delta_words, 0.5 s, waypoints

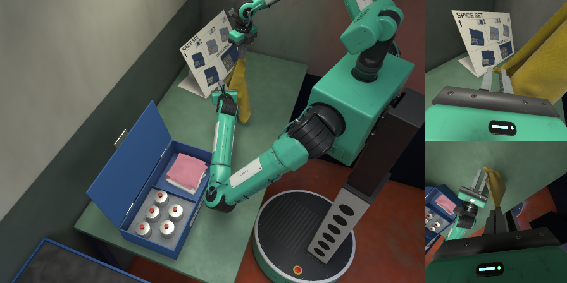R 115 867 1138, 2 100 -3, 76 0 64, 2. L 39 1066 1166, -7 28 96, 100 -1 8, 16. Base. Camera 2135, -1 78 62, 100 1 0

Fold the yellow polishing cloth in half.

R left 1 away 1 ccw 9 close 2 L left 4 up 1 near 2 tipaway 0 open 20 B500500500
